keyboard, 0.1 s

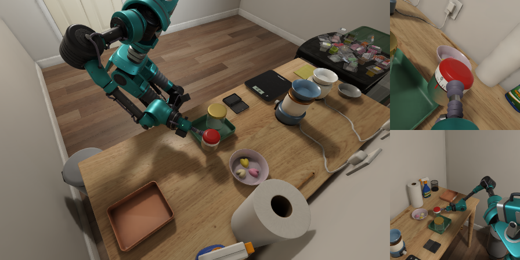R 46 504 361, 90 17 -40, -18 -70 -69, 0. Camera 1357, 3 80 60, 100 -3 0

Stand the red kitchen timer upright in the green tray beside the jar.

> a2 w14
